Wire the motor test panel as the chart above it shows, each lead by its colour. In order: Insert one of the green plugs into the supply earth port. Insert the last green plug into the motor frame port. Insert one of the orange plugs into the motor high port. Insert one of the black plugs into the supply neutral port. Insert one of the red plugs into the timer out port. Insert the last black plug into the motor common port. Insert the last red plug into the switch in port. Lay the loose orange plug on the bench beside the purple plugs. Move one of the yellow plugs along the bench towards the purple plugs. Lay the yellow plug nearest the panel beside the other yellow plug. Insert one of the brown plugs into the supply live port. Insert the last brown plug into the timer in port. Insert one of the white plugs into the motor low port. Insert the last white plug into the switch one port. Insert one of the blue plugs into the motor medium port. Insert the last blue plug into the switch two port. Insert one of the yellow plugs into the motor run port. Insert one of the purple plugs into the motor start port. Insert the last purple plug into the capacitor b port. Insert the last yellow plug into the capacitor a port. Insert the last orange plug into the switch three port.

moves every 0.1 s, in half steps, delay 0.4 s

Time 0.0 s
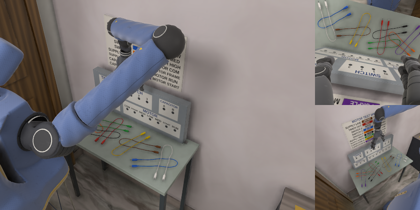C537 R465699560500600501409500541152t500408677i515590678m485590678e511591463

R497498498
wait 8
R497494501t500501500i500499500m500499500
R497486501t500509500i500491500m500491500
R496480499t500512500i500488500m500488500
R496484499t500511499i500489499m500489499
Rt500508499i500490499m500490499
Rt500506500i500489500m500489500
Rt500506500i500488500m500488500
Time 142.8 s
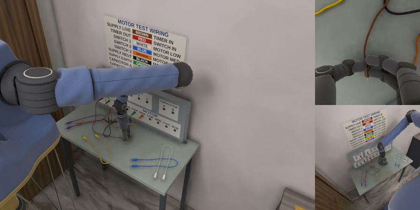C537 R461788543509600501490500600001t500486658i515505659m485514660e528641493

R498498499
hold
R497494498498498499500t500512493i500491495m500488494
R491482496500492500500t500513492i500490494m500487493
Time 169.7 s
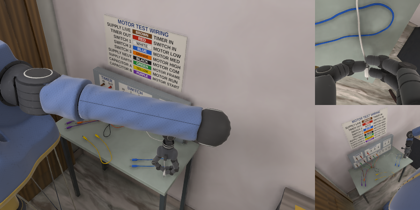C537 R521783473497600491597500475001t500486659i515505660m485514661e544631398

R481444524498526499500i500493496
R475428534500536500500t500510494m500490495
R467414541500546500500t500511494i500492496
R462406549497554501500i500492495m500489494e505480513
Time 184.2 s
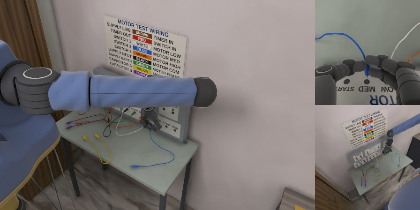C537 R502770546511598515420500560000t500486660i515504660m485514661e543635452

hold
R501494506501502498500m500486492
R505492511504502498500e499496502
R505496511
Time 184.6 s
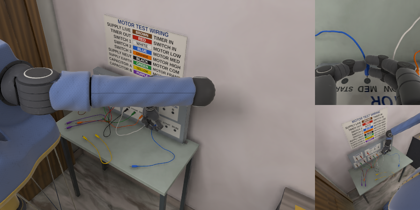C537 R503772548512598515420500560000t500486660i515504660m485513661e543636454

R504500508501500498500
R504504508
R503504509
R503500509
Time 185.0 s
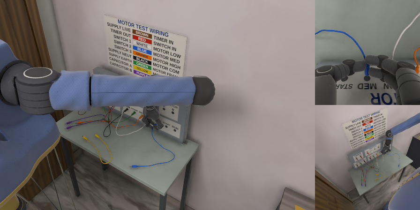C537 R504772550513598517421500561000t500486660i515504661m485513661e543635454

R505496511t500517489i500487492m500485492
R508496513t500519487i500485490m500484491
R510496514t500521485i500484489m500482490
R510496517t500522484i500483488m500481489
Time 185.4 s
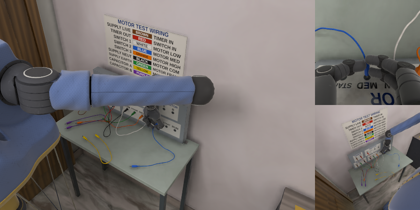C537 R506773552513598517421500561000t500486660i515504661m485513661e542636456

R510496517
Ri500484489
R507496515
hold
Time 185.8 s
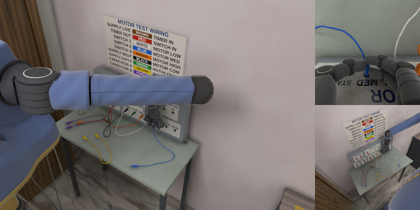C537 R507773554513598517421500561000t500486660i515503660m485513661e542636457

hold
R504496508t500520486i500487490m500483490
R501496503t500510492i500498495m500492494
R500496500t500498497i500511499m500502498
R498496499t500494499i500514500m500505500
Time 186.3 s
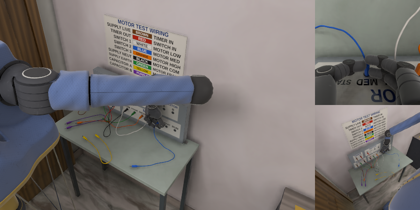C537 R507773554513598517421500561000t500486660i515503660m485513661e542636457

R496494499t500493500i500514500m500506500
R495492497t500494501i500508501
R493478495t500498500m500502500
R491464489500498500500t500497500i500503500m500502500e504480491
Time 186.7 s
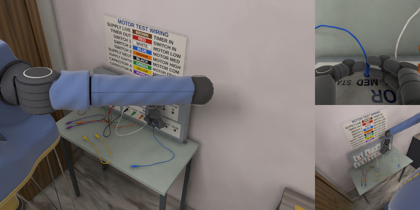C537 R507773554513598517421500561007t500484658i515512659m485515660e542636456

R481458468500492500500t500498500i500502500m500502500
R466462443500486500500
R453474420500476500500
R444490401498466499500e511498420
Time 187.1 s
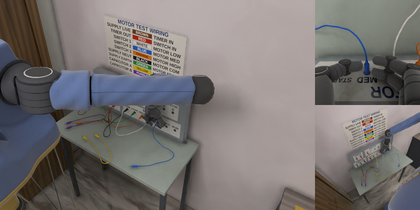C537 R506769553513598517420500561019t500478658i515520660m485520660e543634455

R447498396497450501500e509496409
R453502405496436502500e508496404
R466508421496430502500e504498413
R478510439496428502500e501496431
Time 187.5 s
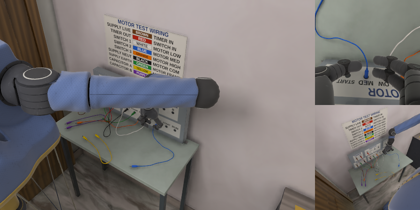C537 R498764536510598519411501545022t500477659i515521660m485521660e545632441

R483510450494426501500
R486508454496426499500
R485508451496426499500
R486510449497426498500e498496474
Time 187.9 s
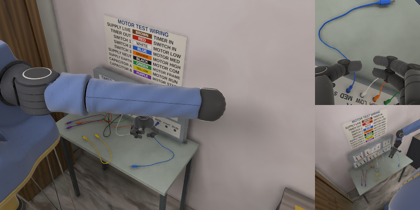C537 R490766518499598519400500495022t500477659i515521660m485522660e546631424

R485510451497426498500e499496484
R484508453497426498500e499498487
R483510450498428496500e497502491
R484512453498428496500e500502493
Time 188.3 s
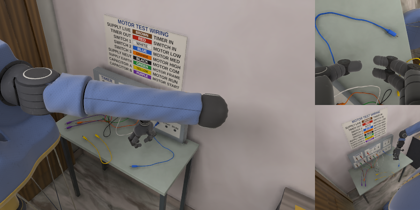C537 R487768507491599513419500442022t500477659i515521660m485522660e546630417

R484516453498428496500e501504496
R484524455498434496500e501508503
R488544468499450497500e500516510
R492560480501468498500e498522521
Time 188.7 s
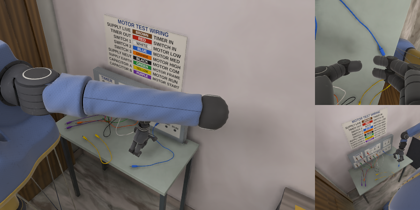C537 R484771496489599505463500407022t500477659i515521660m485522660e546630415

R493556488501484498500e498522521
R497540498e498524506
R497520498500500500500e497520493
hold
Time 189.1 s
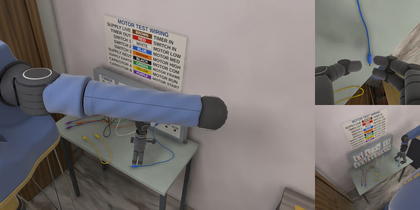C537 R482781489490599500502500400022t500477659i515521660m485522660e546634419

hold
hold
R496512499500498500500
R496524499500496500500
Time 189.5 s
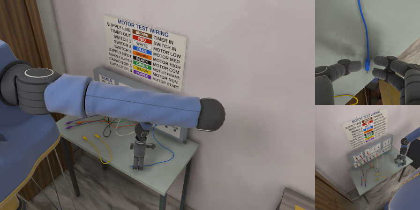C537 R482787488490600500504500400022t500477659i515521660m485522660e546637420

R496526499
R497522498
R497512498
R498502499501500498500
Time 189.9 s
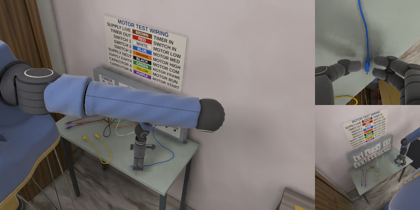C537 R482790488490599499506500400022t500477659i515521660m485522660e546639422

hold
Rt500505500i500497501m500496500
Rt500506500m500495500
Ri500496501m500495500
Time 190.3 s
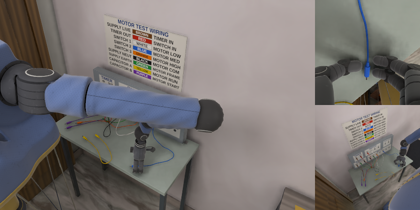C537 R482793488491600500506500400022t500477659i515521659m485522660e545640423

Rt500504500i500497501m500495500
R496498499i500497501m500495500
Rt500503500i500497501m500495500
Rt500499500i500497501m500499500
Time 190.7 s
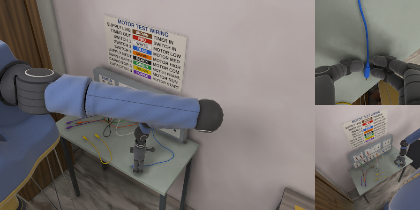C537 R482793488491600500506500400013t500482659i515518659m485517660e545640423

Ri500496501m500501500
Ri500496501
Ri500496501
Ri500496501
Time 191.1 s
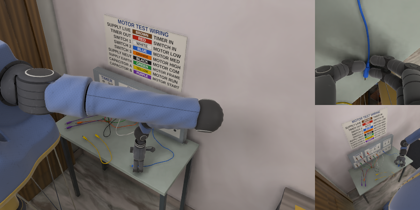C537 R482793488491600500506500400007t500484659i515514659m485513661e545640423

Ri500496501
Ri500496501
Ri500496501
Ri500496501
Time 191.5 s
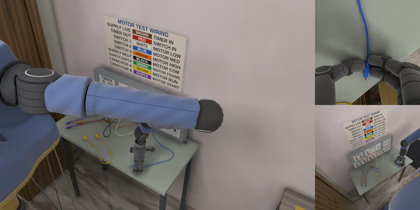C537 R482793488491600500506500400007t500483659i515509659m485515660e545640423

Rt500504498i500499499m500497498
Rt500510495i500496497m500492496
Rt500515492i500492494m500488494
R497496501
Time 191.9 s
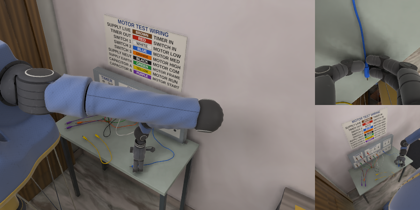C537 R482793488491600500506500400005t500483659i515505660m485515661e545640423

R497488501i500491495m500488494
R498480499t500510494i500493496m500489495
R497468498t500509495i500493497m500490496
R497462498
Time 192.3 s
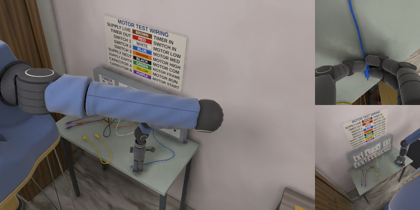C537 R482793488491600500506500400000t500486658i515504658m485514660e545640423

R498462499
R499468502
R497480501
hold
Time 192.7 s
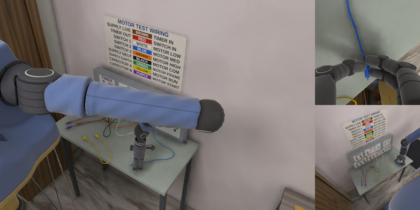C537 R482788488491600500506500400000t500486658i515504659m485514661e546638420

hold
hold
R498482503500506500500t500513492i500491494m500487493e499490497
R495460511500512500500t500514492i500490494e501482496
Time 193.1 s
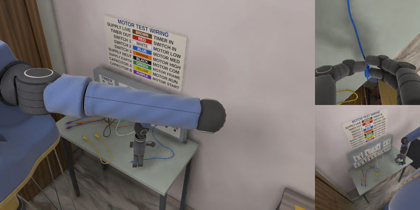C537 R482783488490600500506500400000t500486658i515504659m485514661e546636418

R493434522498520499500m500486493e504476491
R491414530498528499500t500515491i500489494e503472492
R489402541500540500500t500517489i500488492m500484491e501466498
R484398552499552502500t500519488i500486491m500482490
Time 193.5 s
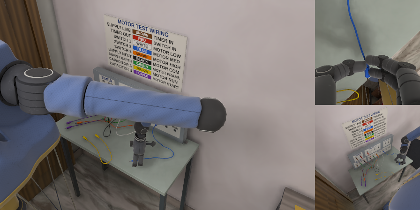C537 R482779489490600500501501400000t500486658i515504659m485514661e546634418

R480410561497562501500t500520486i500485490m500481489
R477430566497570501500
R474450567498574499500
R475464565498574499500e503488563
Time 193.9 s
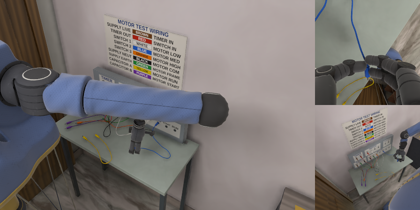C537 R480759498491599504472501404000t500487659i515503659m485514661e547628418

R474470562500574500500e499486565
R473472564500574500500
R473470564500574500500
R474470562500574500500
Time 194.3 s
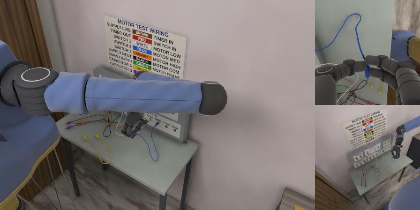C537 R475747513494600507425500434000t500487659i515503659m485514661e547624432

R474472562500574500500e486488578
R473472564500574500500e484484584
R476472574500574500500e479486587
R484476581500572500500e475490587
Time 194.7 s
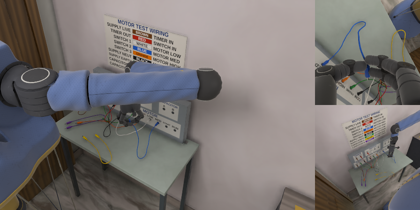C537 R470742526498600510402500478000t500487659i515503659m485514661e545622446

R498482595501564498500e471478585
R512490603501552498500e469462581
R520502591500534500500e475476561
R523512569500516500500
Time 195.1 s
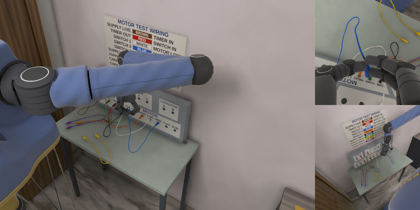C537 R465736544504600509408500540000t500487659i515503659m485514661e539618471

R521522544501506498500
R516520526503502499500
R508510513t500518488i500486491m500482490
Rt500515490i500489493m500484492
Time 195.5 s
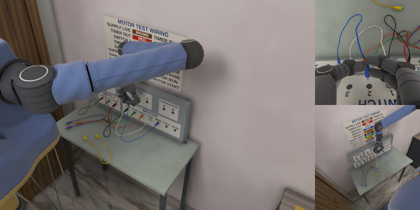C537 R469737564506600507423500564000t500487659i515503659m485514661e533613486

Rt500514491i500490494m500485493
hold
Rm500485492
hold
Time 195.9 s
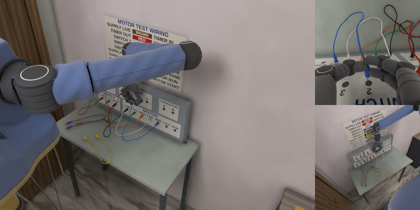C537 R472740569506600508424500565000t500487659i515503659m485514661e532616487

R501496503501500498500
R503496509
R503498509501498498500
R502500508
R502502508
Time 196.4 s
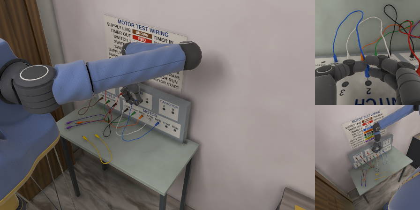C537 R472740569506599508424500565000t500487659i515503660m485514661e532616487

R503504509
R504502508
R505498511t500516490i500489493m500484492
R507496512t500517489i500487492m500483491
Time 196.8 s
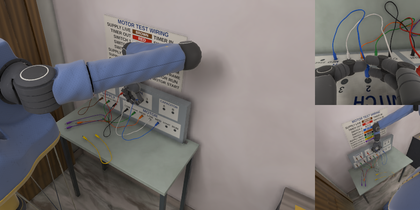C537 R473740571507599509423500564000t500487659i515503660m485514661e532616488

R507496515t500519487i500486491m500481490
R509496516t500520486i500485490m500481489
R509498516
R507498512
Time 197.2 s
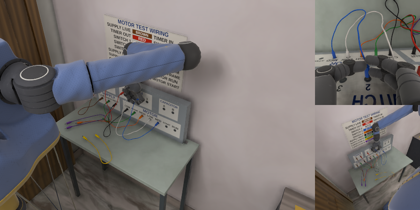C537 R475741573507599509423500564000t500487659i515503660m485513661e532616488

hold
hold
R504498508t500519487i500487491
R501498503t500511492i500496495m500489493
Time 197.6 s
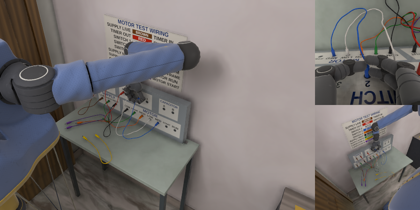C537 R475741574507599509423500564000t500487659i515503660m485513661e531617489

R500498500t500499498i500509499m500500497
R498496499t500493500i500514500m500505499
Rt500492501i500516501m500506500
R497492498t500493501i500510501m500505500
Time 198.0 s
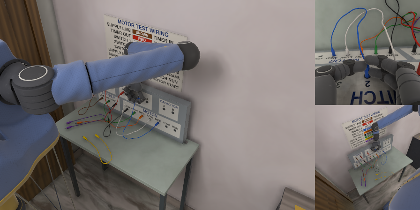C537 R475741574507599509423500564000t500487659i515503660m485513661e531617489

R495478494t500497500i500504501m500504500
R491464489t500498500i500503500m500505500e503480492
R475460469500492500500m500503500e507476483
R456464448500480500500i500502500m500501500e510482475
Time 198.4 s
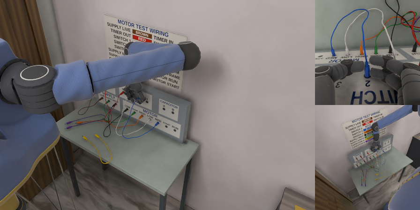C537 R476741575507599509423500564013t500481658i515515659m485517660e531617489

R438476424500470500500m500499500e512490472
R427488409498464499500t500505500i500496500m500496500
R419500409498458499500i500495500m500495500
R413516414497450501500m500495500
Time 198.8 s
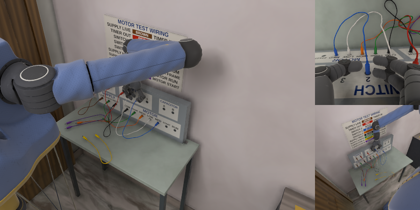C537 R472734570507599510420500560022t500477659i515521660m485523660e533612485

R410536434499440502500t500503500i500495500m500495500e495532514
R408560457499432502500t500503500i500495500m500495500e487544533
R413578482497428501500t500503500i500495500m500495500e478556550
R420590501497428501500t500503500i500495500m500495500e473568554
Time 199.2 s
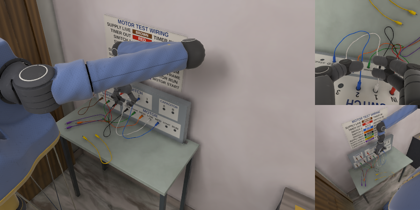C537 R456733550505599511406501534014t500481659i515518660m485519660e534613483

R421592509499430502500t500504500i500495500m500495500e469572552
R424592509499432502500t500504500i500495500m500495500e465572551
R432592507500438500500t500504500m500496500e465566548
R442590507502446501500t500501500i500500501m500499500e465566537
